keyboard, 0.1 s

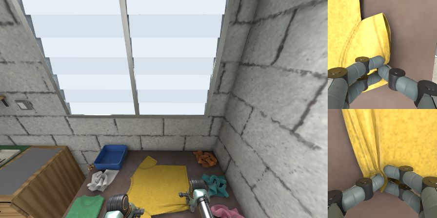R 164 866 333, -5 100 5, 0 -5 100, 0, tips 0 -6 140, 12 9 143, -12 8 142. L -150 828 238, 23 97 3, 0 4 -100, 0, tips 0 3 141, 12 -6 145, -12 -7 145. Base. Head 0 28. Camera 880, 0 47 88, 100 0 0

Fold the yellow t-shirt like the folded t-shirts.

R> w1 z8 thumb 0 -6 2 index 0 4 2 middle 0 4 1
